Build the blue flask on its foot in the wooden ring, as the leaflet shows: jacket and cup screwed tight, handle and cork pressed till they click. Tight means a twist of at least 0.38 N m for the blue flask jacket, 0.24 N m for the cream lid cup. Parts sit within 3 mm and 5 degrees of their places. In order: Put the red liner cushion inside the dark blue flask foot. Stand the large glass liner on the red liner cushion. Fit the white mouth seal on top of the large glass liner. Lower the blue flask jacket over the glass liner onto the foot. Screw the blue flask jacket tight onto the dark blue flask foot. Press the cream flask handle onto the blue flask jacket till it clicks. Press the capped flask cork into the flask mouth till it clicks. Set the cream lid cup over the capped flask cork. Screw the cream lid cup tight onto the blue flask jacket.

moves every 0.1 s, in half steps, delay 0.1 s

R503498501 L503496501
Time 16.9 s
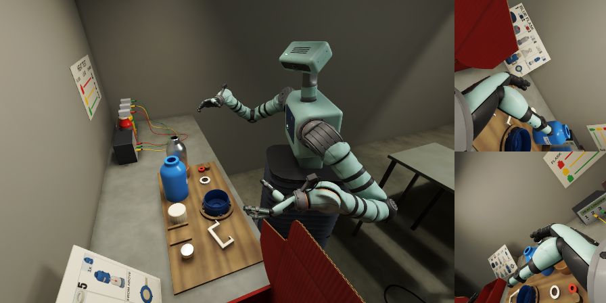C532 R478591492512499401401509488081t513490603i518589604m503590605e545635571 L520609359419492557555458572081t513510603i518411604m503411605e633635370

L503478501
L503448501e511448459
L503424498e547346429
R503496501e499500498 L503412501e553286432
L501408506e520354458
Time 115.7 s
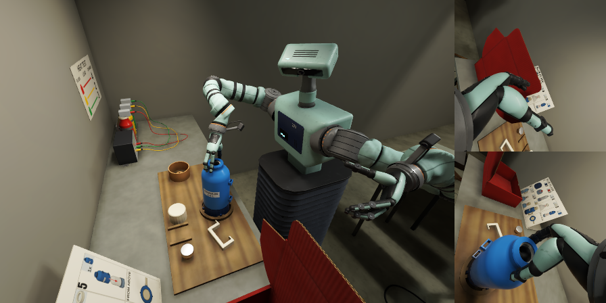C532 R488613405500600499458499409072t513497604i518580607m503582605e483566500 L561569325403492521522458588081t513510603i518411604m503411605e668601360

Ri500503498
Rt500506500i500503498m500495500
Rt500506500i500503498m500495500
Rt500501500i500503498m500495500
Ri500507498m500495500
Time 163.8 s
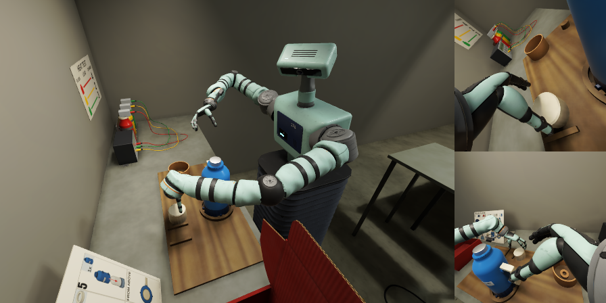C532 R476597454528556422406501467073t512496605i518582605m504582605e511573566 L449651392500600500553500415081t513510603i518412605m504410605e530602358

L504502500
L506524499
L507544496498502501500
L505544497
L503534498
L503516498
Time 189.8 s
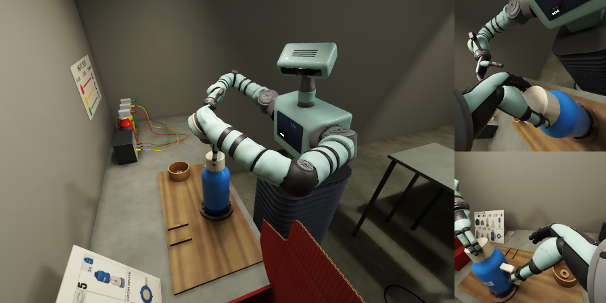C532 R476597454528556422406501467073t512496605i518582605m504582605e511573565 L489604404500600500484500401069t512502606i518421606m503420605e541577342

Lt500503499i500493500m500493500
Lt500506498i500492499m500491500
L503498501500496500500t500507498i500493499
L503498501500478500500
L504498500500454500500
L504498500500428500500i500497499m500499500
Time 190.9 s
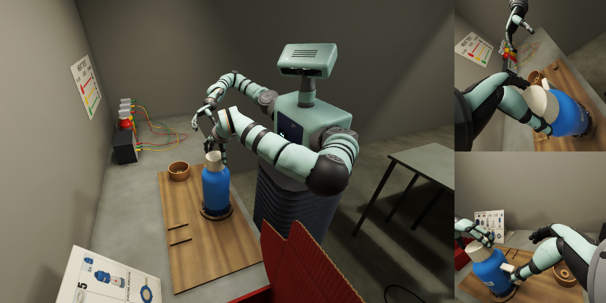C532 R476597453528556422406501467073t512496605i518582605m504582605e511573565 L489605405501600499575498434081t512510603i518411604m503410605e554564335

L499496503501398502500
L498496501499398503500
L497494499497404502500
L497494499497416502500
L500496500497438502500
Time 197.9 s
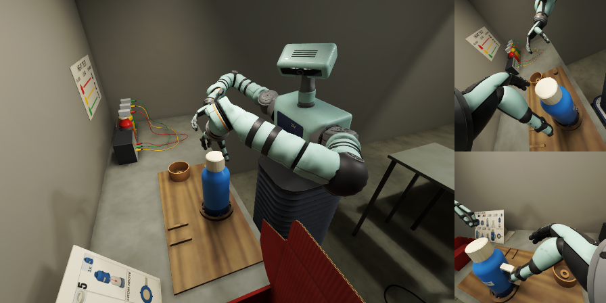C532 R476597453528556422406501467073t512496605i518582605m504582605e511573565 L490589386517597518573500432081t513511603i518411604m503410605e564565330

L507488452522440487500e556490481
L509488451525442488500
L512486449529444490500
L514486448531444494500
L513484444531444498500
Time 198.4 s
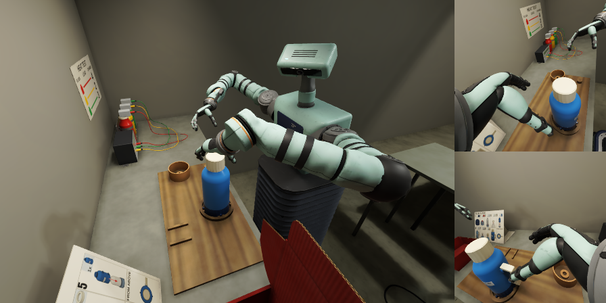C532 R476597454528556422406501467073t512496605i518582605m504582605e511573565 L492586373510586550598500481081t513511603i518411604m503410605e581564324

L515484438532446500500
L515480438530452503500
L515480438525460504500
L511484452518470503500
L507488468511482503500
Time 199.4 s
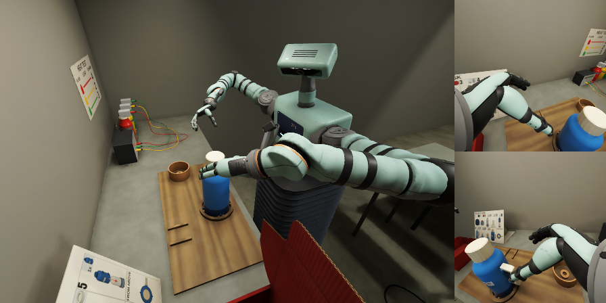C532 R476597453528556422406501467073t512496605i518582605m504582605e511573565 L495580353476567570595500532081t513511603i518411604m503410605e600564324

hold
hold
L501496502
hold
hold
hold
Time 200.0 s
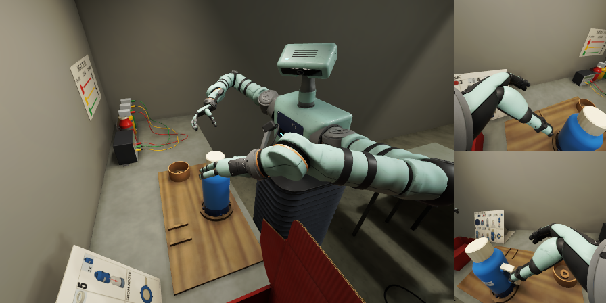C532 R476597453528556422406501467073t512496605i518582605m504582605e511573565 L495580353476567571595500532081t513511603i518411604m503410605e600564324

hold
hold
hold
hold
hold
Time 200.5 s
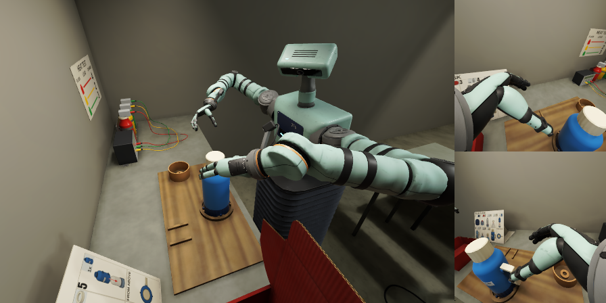C532 R476597453528556422406501467073t512496605i518582605m504582605e511573565 L495580354476567571595500532081t513511603i518411604m503410605e600564324

done
